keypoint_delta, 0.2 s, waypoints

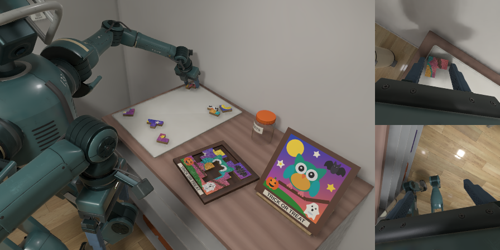R -145 506 349, 0 100 0, -20 0 -98, 110. L 26 731 1277, 24 89 38, 85 0 -53, 54. Base. Camera 756, 0 61 79, 100 -1 0

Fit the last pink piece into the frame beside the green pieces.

L500499500488501507512501493 B500500500
